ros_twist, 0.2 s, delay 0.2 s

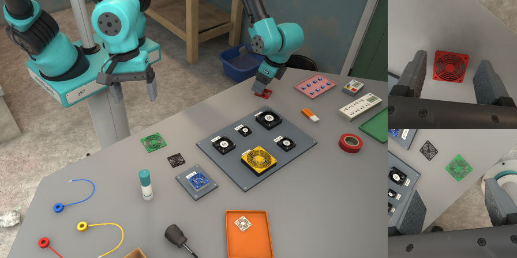R 597 -208 1050, 22 -3 -98, -77 -63 -15, 80. L 676 244 888, -24 -6 -97, -26 97 0, 64. Camera 1152 -558 1562, -50 50 -70, 71 71 0

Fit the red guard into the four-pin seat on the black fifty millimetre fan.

right_twist: {linear: {x: -0.157, y: -0.104, z: 0.051}, angular: {x: 0.08, y: 0.07, z: -0.43}}
right_gripper: {position: 0.080}
left_twist: {linear: {x: 0.000, y: 0.000, z: 0.000}, angular: {x: 0.00, y: 0.00, z: 0.00}}
left_gripper: {position: 0.064}
